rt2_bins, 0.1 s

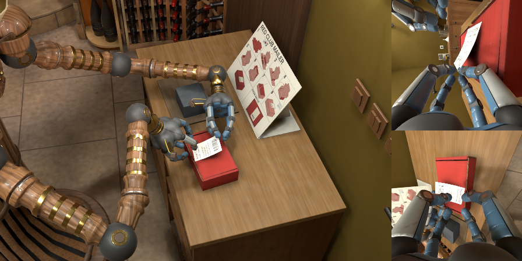R 670 10 954, 55 17 -82, -76 50 -41, 40, tips 0 -30 179, 30 0 179, 0 30 179, -30 0 179. L 806 87 915, 0 -98 -21, -72 15 -68, 16, tips 0 18 179, 17 0 179, 0 -18 179, -18 0 179. Base. Camera 662 -1065 2329, 3 64 -77, 100 -4 0

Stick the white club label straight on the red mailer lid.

0 128 128 128 128 128 128 202 128 128 128 128 128 128 128 128 128 128 128 128 128 128 128 128 128 132 235 128 128 128 128 128 128 128 128 128 128 128 128 128 128 128
